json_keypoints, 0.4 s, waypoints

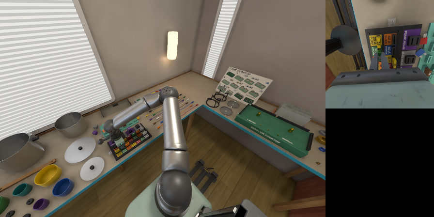R 465 74 65, 0 0 -100, 100 0 0, 7. Base. Camera -4 97 773, 56 -47 -68, -65 -76 0
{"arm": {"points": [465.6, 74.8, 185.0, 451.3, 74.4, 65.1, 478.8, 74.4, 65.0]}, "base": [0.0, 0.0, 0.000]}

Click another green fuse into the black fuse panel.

{"arm": {"points": [465.5, 74.8, 181.0, 454.9, 74.4, 61.1, 475.2, 74.4, 61.0]}, "base": [0.0, 0.3, 0.000]}
